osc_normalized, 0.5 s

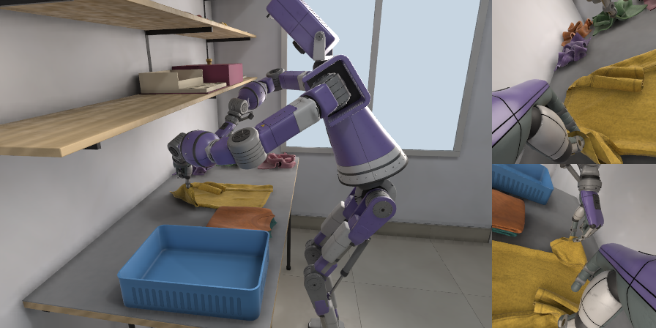R 479 -86 169, 0 0 -100, 56 83 0, 22, tips 15 21 125, 15 73 125, 6 44 74, -10 40 66. L 582 123 102, 1 -4 -100, -45 89 -4, 0, tips 16 -40 122, 17 -54 124, 6 -45 63, -10 -43 56. Base. Camera 112 1211 569, 20 -93 -32, -98 -20 -3

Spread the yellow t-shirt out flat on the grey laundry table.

[0.120, 0.331, -0.307, -0.007, -0.002, 0.153, 0.69, 0.002, 0.022, -0.002, 0.001, -0.025, -0.004, -0.001, 0.004, 0.001, 0.000, 0.000, 0.003, 0.038, 0.087, -0.020, -0.035, -0.021, 0.059, 1.00, 0.000, 0.000, 0.000, 0.000, 0.000, 0.000, 0.000, 0.000, 0.000, 0.000, 0.000, 0.000, 0.000, 0.000, 0.000]
